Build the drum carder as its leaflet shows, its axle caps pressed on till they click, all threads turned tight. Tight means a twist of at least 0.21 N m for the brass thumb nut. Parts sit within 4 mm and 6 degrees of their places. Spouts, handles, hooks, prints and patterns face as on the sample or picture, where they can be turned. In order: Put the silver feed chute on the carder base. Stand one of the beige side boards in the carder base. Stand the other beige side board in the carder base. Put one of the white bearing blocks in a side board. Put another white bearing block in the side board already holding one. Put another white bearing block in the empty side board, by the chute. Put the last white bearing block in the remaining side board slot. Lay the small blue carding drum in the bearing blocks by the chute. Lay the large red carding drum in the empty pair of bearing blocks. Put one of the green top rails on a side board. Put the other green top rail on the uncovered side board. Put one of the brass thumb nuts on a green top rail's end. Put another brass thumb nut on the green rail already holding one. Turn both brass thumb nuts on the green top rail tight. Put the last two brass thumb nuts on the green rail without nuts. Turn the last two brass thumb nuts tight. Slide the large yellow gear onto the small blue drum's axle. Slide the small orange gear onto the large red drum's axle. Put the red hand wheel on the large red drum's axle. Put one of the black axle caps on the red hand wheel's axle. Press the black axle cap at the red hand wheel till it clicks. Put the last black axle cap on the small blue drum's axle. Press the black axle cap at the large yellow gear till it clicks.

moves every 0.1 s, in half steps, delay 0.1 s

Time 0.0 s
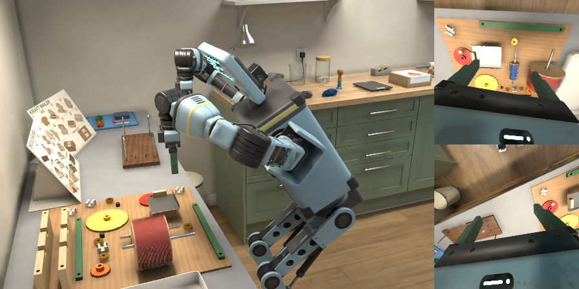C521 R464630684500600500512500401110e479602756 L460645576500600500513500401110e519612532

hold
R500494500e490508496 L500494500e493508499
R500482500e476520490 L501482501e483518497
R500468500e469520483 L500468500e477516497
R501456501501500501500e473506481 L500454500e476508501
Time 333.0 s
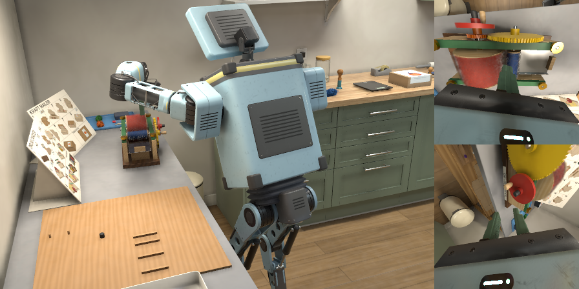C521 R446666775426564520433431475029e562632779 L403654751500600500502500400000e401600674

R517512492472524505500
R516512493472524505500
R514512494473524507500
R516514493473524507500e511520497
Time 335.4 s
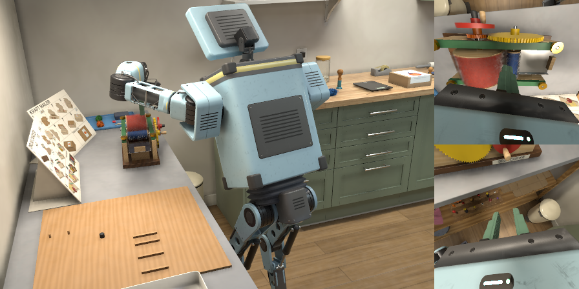C521 R466682767434573516502481598029e576665767 L403654751500600500502500400000e401600674

R516512493475528503500
R514514492476528504500
R516514493476526504500
R513510496480520503500
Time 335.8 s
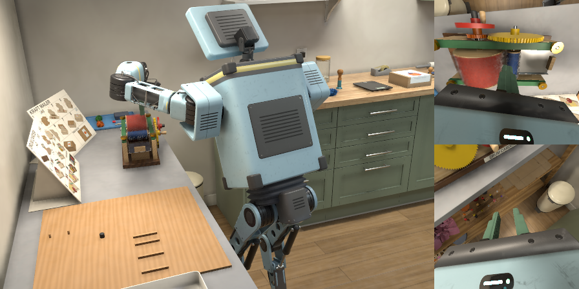C521 R470685765435574515522499598029e578670763 L403654751500600500502500400000e401600674

R506504497490510501500
hold
hold
hold
hold
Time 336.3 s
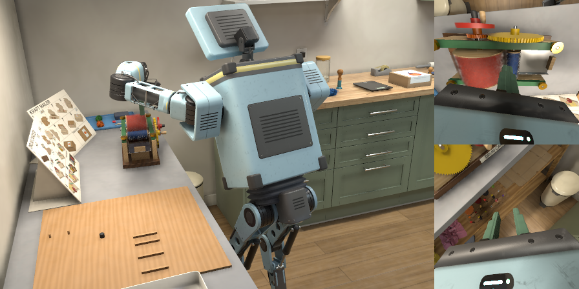C521 R470685765435575515524502597029e578671762 L403654751500600500502500400000e401600674

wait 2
R499502499
hold
R500500500
hold
B500500501
B498501507
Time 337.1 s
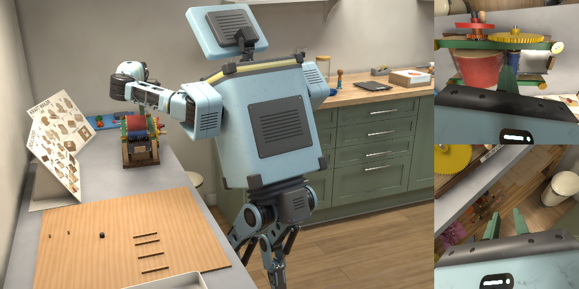C521 R470685765435575515524502597029e578671762 L403654751500600500502500400000e401600673

B495503519
B491505533
B488506546
B485507556
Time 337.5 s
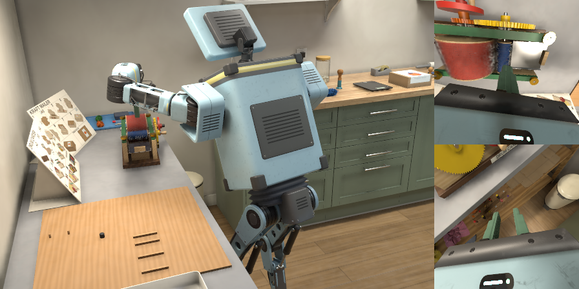C521 R461685755434575509515502599029e569671762 L396654735500600500511500401000e400600658

B483508565
B481509571
B480509574
B480510575
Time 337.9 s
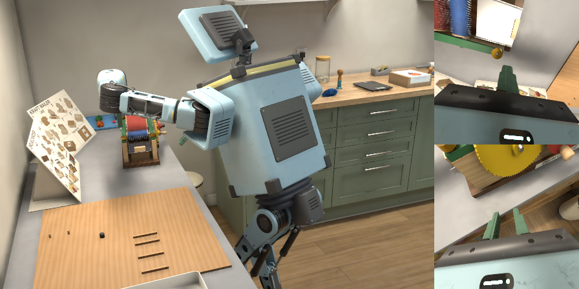C521 R443685728434575495495502600029e548671757 L384654695500600500531500405000e404600621

B481509574
B482509570
B483508563
B486507553
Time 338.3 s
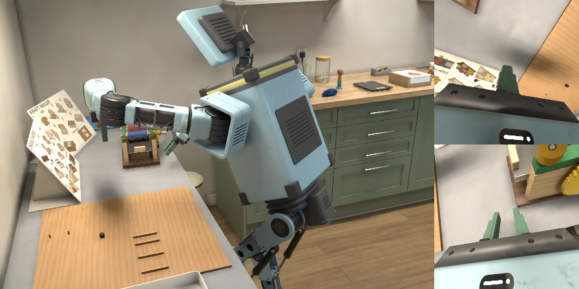C521 R432685698436575482474501597029e528671748 L380654653500600500550500413000e416600585

B489505542
B492504529
B496502516
B499501508
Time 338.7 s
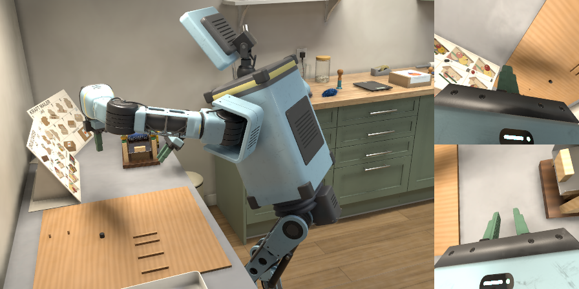C521 R429685683438575476465501594029e519671743 L382654634500600500558500419000e424600570

B499503512
B497507525
B494511539
B492513551
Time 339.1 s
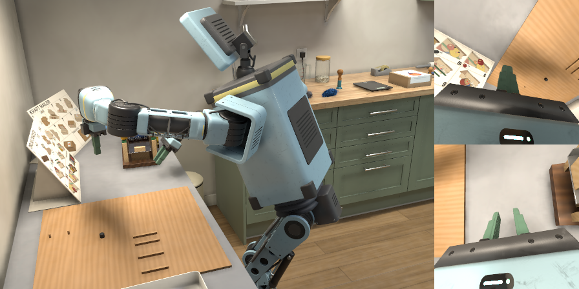C521 R425685670440574470457502590029e512671738 L383654617500600500565500424000e428600559

B491516561
B490517569
B490518574
B489519576
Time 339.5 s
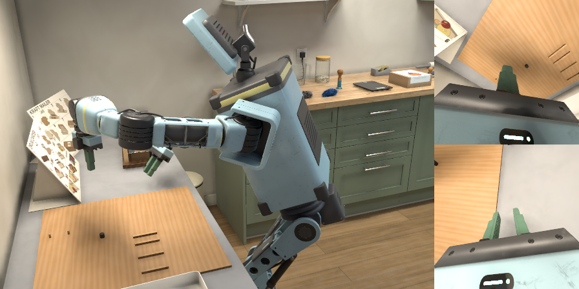C521 R421685641447575460442502581029e493671721 L389654581500600500578500437000e446600529

B489519576
B489518573
B490517567
B492515559
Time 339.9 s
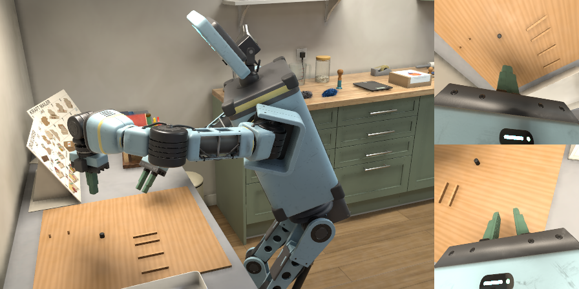C521 R424685601458575449424501565029e476671699 L408654535500600500590500457000e473600501

B494512549
B495509537
B497506524
B499503511
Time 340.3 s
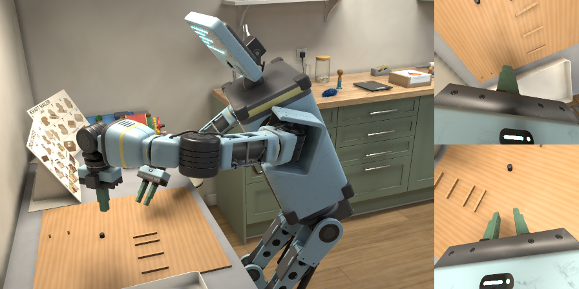C521 R429685585463575445418501557029e469671686 L418654517500600500594500466000e489600489

hold
hold
hold
hold
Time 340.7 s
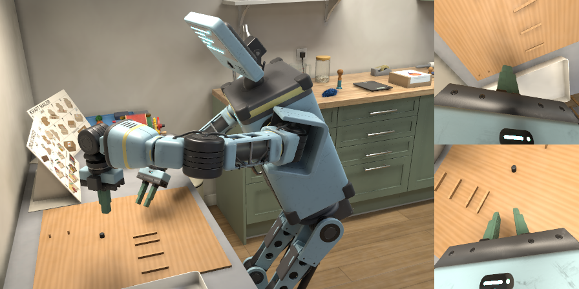C521 R428685585463574445418502557029e469671685 L418654518500600500594500466000e489600488

hold
hold
hold
R478498480500498500500
R452494457500494500500
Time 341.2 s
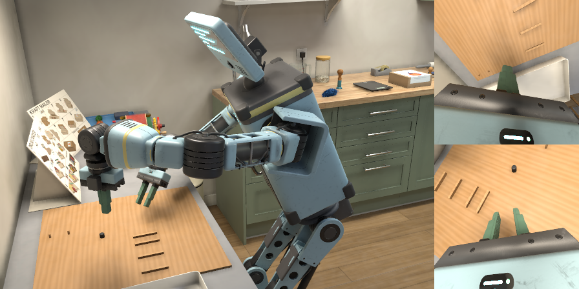C521 R428685585463575445418502557029e468670684 L418654518500600500594500466000e489600488

R433492440500492500500
R423494433500492500500
R418494429499492501500
R420500430499492501500
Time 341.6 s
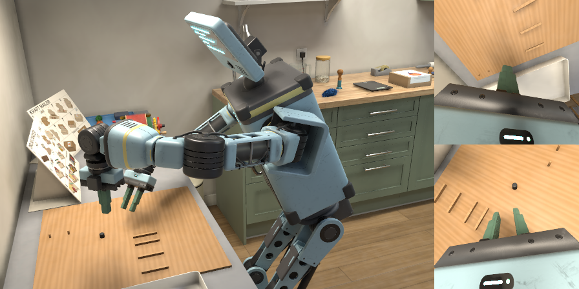C521 R411684569467575442414502551029e461663669 L418654518500600500594500466000e489600488

R427514437499492501500
R440530447499492501500
R461538466
R480536483
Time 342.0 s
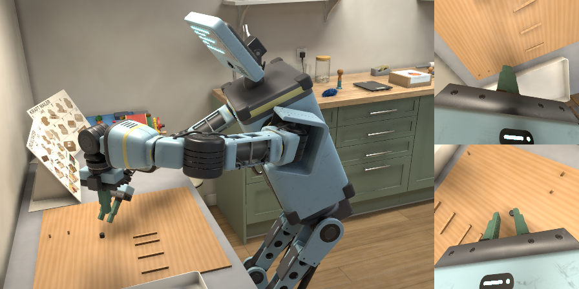C521 R398689558470574440412502547029e459657654 L418654518500600500594500466000e489600488

R493524496
R499512499
hold
hold
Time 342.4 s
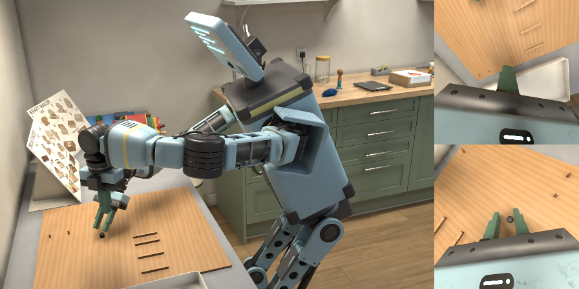C521 R398693557469574440412501547029e460657653 L418654518500600500594500466000e489600488

hold
R499512504
R497524506
R497530503500498500500
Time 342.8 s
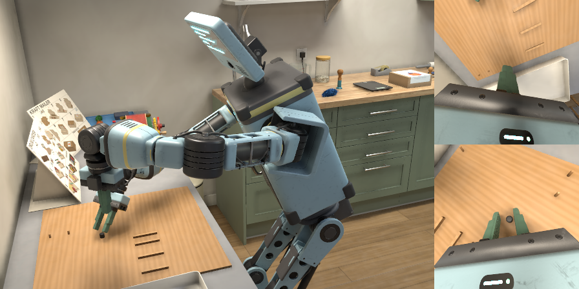C521 R397696558469574440412501547029e460658653 L418654518500600500594500466000e489600488

R500526500
R500516500
hold
R500500500
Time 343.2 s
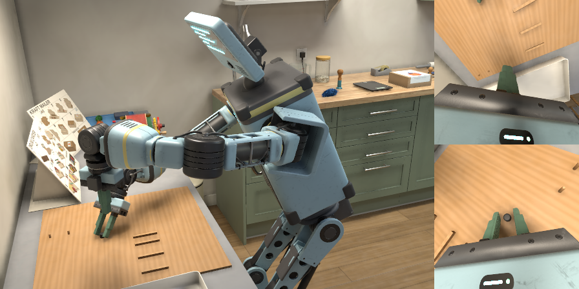C521 R397699558469574440411501546029e461659653 L418654518500600500594500466000e489600488

hold
R500500500500500500471
hold
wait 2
R500498500
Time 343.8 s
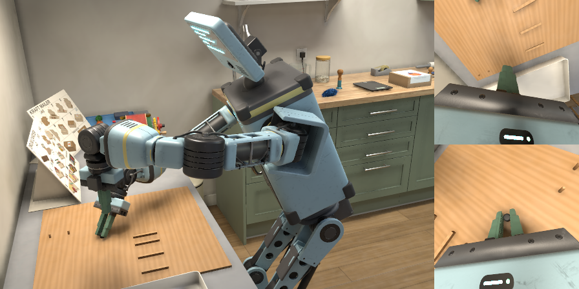C521 R397699558470574440411501546015e461659653 L418654518500600500594500466000e489600488

R500486500
R500470500
R506458503501494504500
R513452507503486509500
